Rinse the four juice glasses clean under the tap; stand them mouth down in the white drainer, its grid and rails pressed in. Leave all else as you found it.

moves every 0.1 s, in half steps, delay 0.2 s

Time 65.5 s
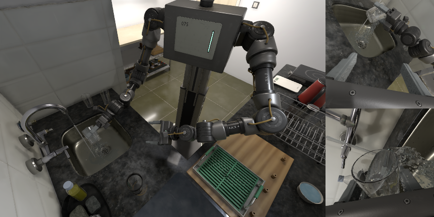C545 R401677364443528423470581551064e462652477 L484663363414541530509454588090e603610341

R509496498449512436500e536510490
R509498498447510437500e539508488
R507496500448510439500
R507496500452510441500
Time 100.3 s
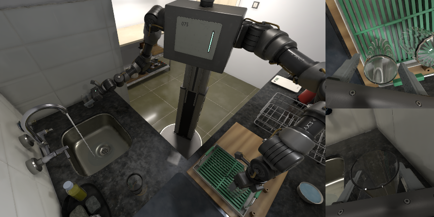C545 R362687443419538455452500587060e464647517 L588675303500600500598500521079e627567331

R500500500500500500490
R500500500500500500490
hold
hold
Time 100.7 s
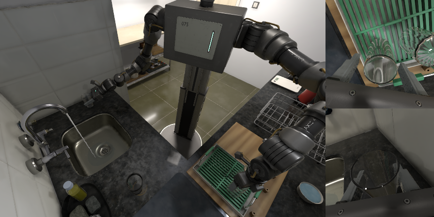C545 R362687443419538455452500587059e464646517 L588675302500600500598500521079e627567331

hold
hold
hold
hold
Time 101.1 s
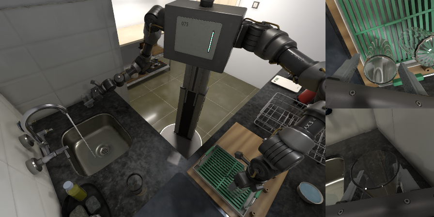C545 R362687443419538455452500588059e464647517 L588675303500600500598500521079e627567331

R500498500 L501496502
R502484499 L500482500
R502466493500498500500 L498464501500500500511
R509448466500486500500e487490513 L491438504498500504500
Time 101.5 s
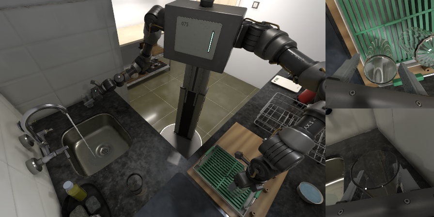C545 R362687443419538455452500588059e464647517 L588675303500600500598500521079e627567331

R520442434500472500500 L477418510497498510500
R532458400501458502500 L440418523493496523500
R541482376501448502500 L401428535487494535500
R548502365500444500500 L380444544487492545500
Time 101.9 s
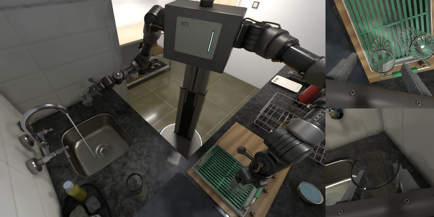C545 R365678435425538446441500581059e459644519 L585662304495600498597505522090e634558333

R554504363502442499500e434484453 L368452545489490551500
R561504365502442499500 L365466548493490553500
R565502367500442500500 L361476548495490556500e507540502
R568502372499444498500 L359486550499490558500e497556500
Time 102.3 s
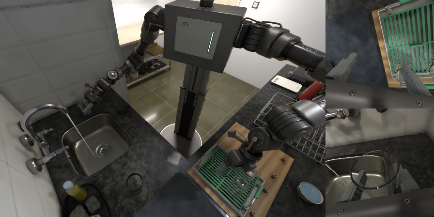C545 R373677412446539425419499558059e449642513 L565652311470595490591532525090e639559334

R565500375499448498500 L361496548505490559500e484574499
R555500380499458498500 L362510547509490561500e476594501
R541498383499466498500 L365522548512492561500e464610505
R526498389499478498500 L372534543516494561500e451624512
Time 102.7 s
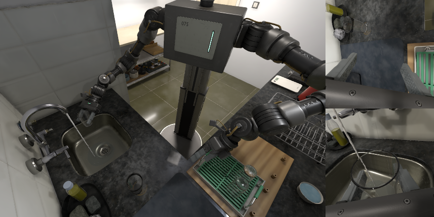C545 R387678383481538410402499521059e435638494 L534648322434574486568567532090e637574334

R514498399500486500500 L376540542519494558500e439632522
R508500421 L385550540522496556500e429636532
R502498446 L397552536522498551500e423630541
R499498473 L423546528516498541500e436604541
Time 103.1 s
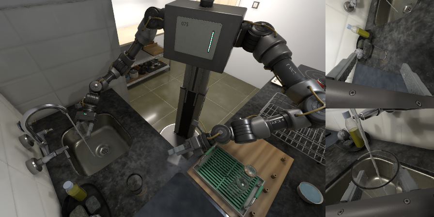C545 R391678362494538408400500506059e431635474 L509654331411544490536583543090e625598338

Re494492492 L450532520511498527500
L476518511
hold
L500502500
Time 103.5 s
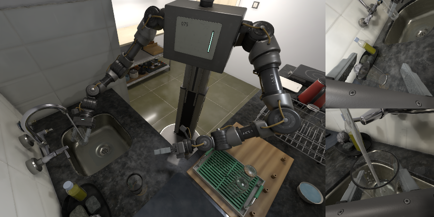C545 R391677357494538408400500506059e430634470 L494662336403522492515583553090e615613344

hold
hold
hold
hold
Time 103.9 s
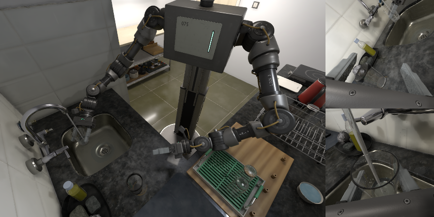C545 R391677357494538408400500506059e430634471 L494663336403522492515584553090e615613344

L501500502501500502500
L501502502
hold
hold
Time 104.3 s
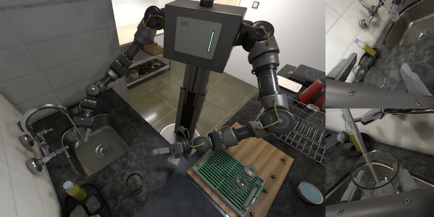C545 R391677357494538408400500506059e430634471 L494663336403522492514583553090e615613344

hold
hold
hold
hold
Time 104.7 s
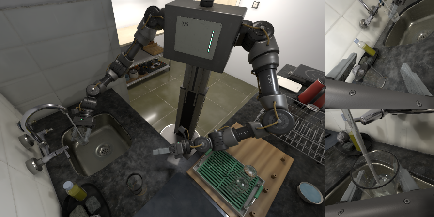C545 R391677357494538408400500506059e430634471 L494663336403521492514583553090e615614344

hold
hold
hold
hold
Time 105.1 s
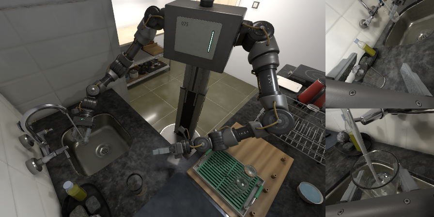C545 R391677357494538408400500506059e430634471 L494663336403521492514583553090e615614344

hold
hold
hold
hold
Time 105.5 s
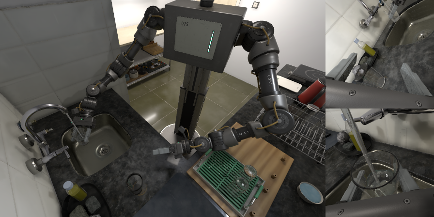C545 R391677357494538408400500506059e430634471 L494663336403521492514583553090e615614344

hold
hold
hold
hold
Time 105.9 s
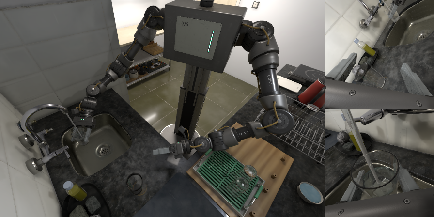C545 R391677357494538408400500506059e430634471 L494663336403521492514583553090e615614344

hold
hold
hold
hold
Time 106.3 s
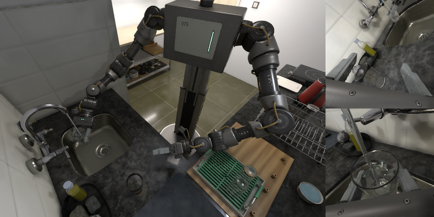C545 R391677357494538408400500506059e430634471 L494663336403521492514583553090e615614344

hold
hold
hold
hold
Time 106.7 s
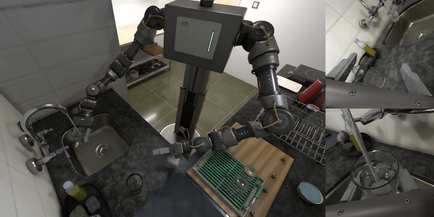C545 R391678357494538408400500506059e430634471 L494663336403521492514583553090e615614344

hold
hold
hold
hold
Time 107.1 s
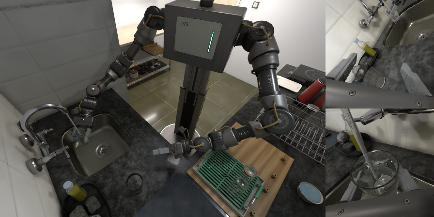C545 R391678357494538408400500506059e430634471 L494663336403521492514583553090e615614344

hold
hold
hold
hold
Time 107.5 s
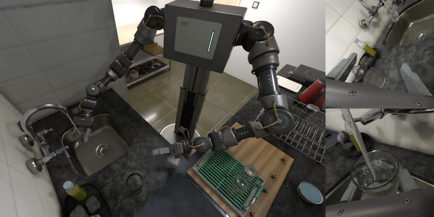C545 R391678357494538408400500506059e430634471 L494663336403521492514583553090e615614344

hold
hold
hold
hold
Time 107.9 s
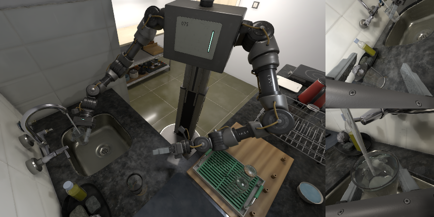C545 R391678357494538408400500506059e430634471 L494663336403521492514583553090e615614344

hold
hold
hold
hold
